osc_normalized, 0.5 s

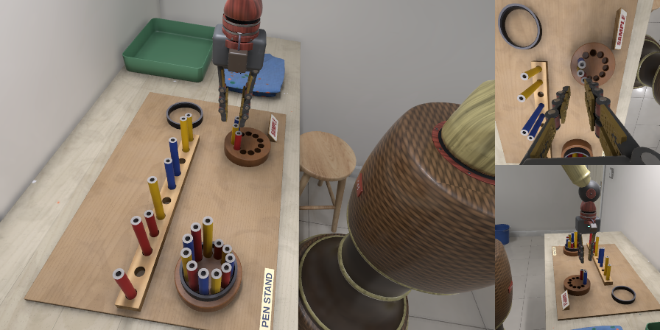R 538 16 148, 0 0 -100, -98 -19 0, 26. Camera 435 506 553, 7 -65 -75, -97 -23 10

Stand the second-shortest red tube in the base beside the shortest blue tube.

[0.040, 0.724, 0.006, 0.002, 0.001, -0.083, 0.60]
